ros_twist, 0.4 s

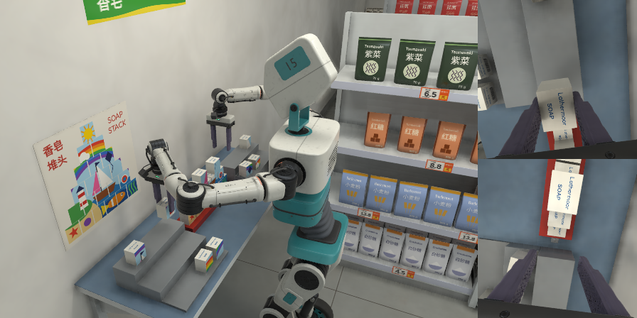R 503 -208 233, 0 0 -100, 100 -2 0, 66. L 513 276 191, 0 0 -100, 100 -2 0, 46. Base. Camera -263 1269 1059, 37 -80 -48, -91 -41 -2

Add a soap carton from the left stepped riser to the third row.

right_twist: {linear: {x: 0.004, y: -0.223, z: -0.033}, angular: {x: 0.00, y: 0.00, z: 0.00}}
right_gripper: {position: 0.066}
left_twist: {linear: {x: -0.005, y: -0.152, z: 0.066}, angular: {x: 0.00, y: 0.00, z: 0.00}}
left_gripper: {position: 0.040}
cmd_vel: {linear: {x: 0.000, y: 0.000}, angular: {z: 0.000}}
